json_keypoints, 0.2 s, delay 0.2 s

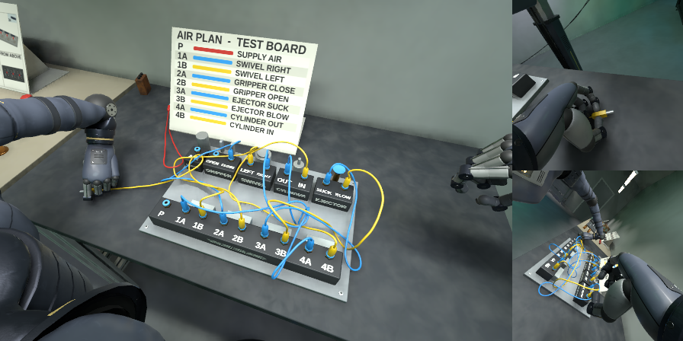R 454 -152 215, 5 43 -90, -18 89 41, 13, tips 17 27 106, 17 67 108, 6 43 74, -10 40 66, -22 39 60. L 285 591 -16, -27 26 -93, 69 72 0, 1, tips 18 -34 106, 22 -57 107, 7 -43 66, -10 -40 59, -21 -41 53. Base. Head 26 49. Camera 120 34 523, 59 29 -75, 44 -90 0
{"right": {"points": [447.5, -203.2, 323.9, 456.7, -167.0, 208.7, 450.7, -137.3, 222.3], "thumb": [17.3, 26.9, 106.1], "index": [17.3, 67.1, 107.9], "middle": [6.1, 43.3, 74.2], "ring": [-10.0, 40.2, 65.8], "little": [-21.5, 38.8, 59.8]}, "left": {"points": [317.7, 559.9, 95.6, 292.1, 598.3, -15.7, 277.7, 583.2, -15.6], "thumb": [18.4, -34.2, 106.0], "index": [21.9, -56.6, 107.4], "middle": [6.6, -43.4, 66.2], "ring": [-9.7, -39.9, 58.7], "little": [-21.4, -40.6, 52.9]}, "base": [0.0, 0.0, 0.000], "head": [0.452, 0.852]}

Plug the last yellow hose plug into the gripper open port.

{"right": {"points": [447.5, -202.9, 324.0, 456.7, -166.7, 208.8, 450.7, -137.1, 222.3], "thumb": [17.3, 26.8, 106.1], "index": [17.2, 66.8, 107.9], "middle": [6.0, 43.4, 74.4], "ring": [-10.0, 39.9, 65.3], "little": [-21.3, 38.8, 59.9]}, "left": {"points": [317.1, 559.6, 104.6, 291.2, 597.7, -6.6, 277.4, 583.3, -6.6], "thumb": [19.5, -46.3, 98.9], "index": [20.5, -45.4, 100.5], "middle": [6.6, -44.5, 62.3], "ring": [-9.7, -41.6, 56.5], "little": [-21.4, -41.6, 51.6]}}
